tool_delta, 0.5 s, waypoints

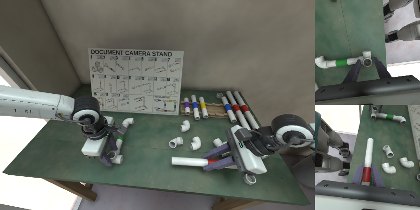R 180 467 181, -50 87 5, 10 -1 100, 26. L -183 489 218, -1 100 -1, -8 -1 -100, 52. Base. Head -10 44. Camera 537, 0 69 72, 100 0 0

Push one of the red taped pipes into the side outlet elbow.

R604505508498501504474 L502490467501500500500 B500500500
